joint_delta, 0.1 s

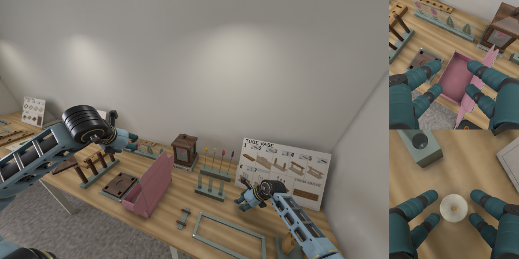R joints 43 11 -43 59 -131 67 -125, 591 -57 866, 21 37 -91, 87 -50 -1, 41, tips 19 -28 131, 19 29 131, -19 29 131, -19 -29 131. L joints -21 76 49 136 -117 98 -34, 421 425 1214, 57 31 -76, 47 -88 0, 32, tips 19 24 131, 19 -24 131, -19 -24 131, -19 24 131. Torso joints 798. Base. Head 21 30. Camera 138 34 1523, 81 30 -51, 35 -94 0

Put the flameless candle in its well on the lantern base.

R496497497490498487496477t500512500i500488500m500488500r500512500 L500500500501500500501500t500500500i500500500m500500500r500500500
